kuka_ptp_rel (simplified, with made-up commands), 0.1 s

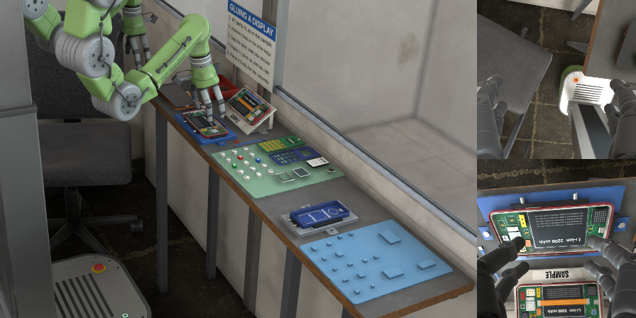R joints -23 -15 34 98 123 138 61, 438 -70 54, 18 -1 -98, 5 100 0, 75, tips 19 -46 147, 18 45 147, -18 45 147, -18 -45 147. L joints 23 -35 60 92 69 -158 142, 352 314 78, 0 0 -100, 12 -99 0, 126, tips 18 74 147, 18 -74 147, -18 -74 147, -18 74 147. Torso joints 735. Base. Camera -405 -1746 961, 43 76 -49, 88 -47 5

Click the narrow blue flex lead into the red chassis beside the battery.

R: PTP_REL {A1 0.26, A2 0.17, A3 0.50, A4 -0.10, A5 -2.28, A6 1.22, A7 1.85}
R: GRIP(85.8)
